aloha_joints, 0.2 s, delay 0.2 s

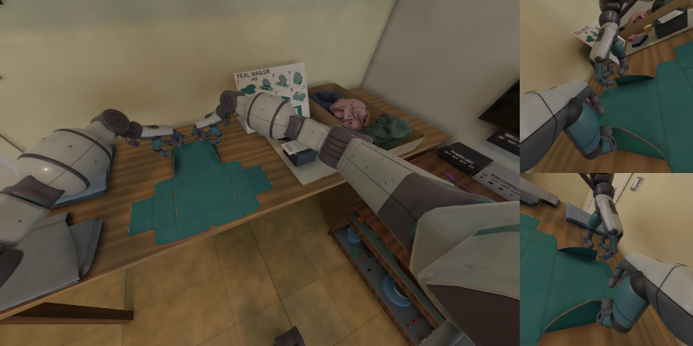R joints 91 29 -61 68 84 -53 -32, 919 -84 57, 7 11 -99, 55 83 13, 14, tips 25 36 130, 25 87 135, 8 54 93. L joints 94 28 -64 64 90 -55 -38, 923 72 58, 5 -12 -99, -49 86 -12, 14, tips 26 -37 131, 25 -88 136, 8 -54 93. Torso joints 403. Base. Camera 214 -33 591, 60 -27 -75, -42 -91 0
[1.642, 0.482, -1.116, 1.112, 1.571, -0.954, -0.659, 0.12, 0.026, -0.037, 0.131, 0.025, -0.088, 0.136, 0.008, -0.054, 0.093, 1.594, 0.512, -1.061, 1.184, 1.465, -0.933, -0.556, 0.12, 0.025, 0.036, 0.130, 0.025, 0.087, 0.135, 0.008, 0.054, 0.093, 0.403, 0.000, 0.000, 0.000]

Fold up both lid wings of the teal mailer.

[1.615, 0.513, -1.216, 1.230, 1.251, -0.757, -0.136, 0.21, 0.023, -0.026, 0.137, 0.025, -0.088, 0.135, 0.008, -0.054, 0.094, 1.562, 0.525, -1.135, 1.278, 1.119, -0.792, -0.028, 0.19, 0.023, 0.027, 0.136, 0.025, 0.087, 0.135, 0.008, 0.055, 0.093, 0.403, 0.000, 0.000, 0.000]
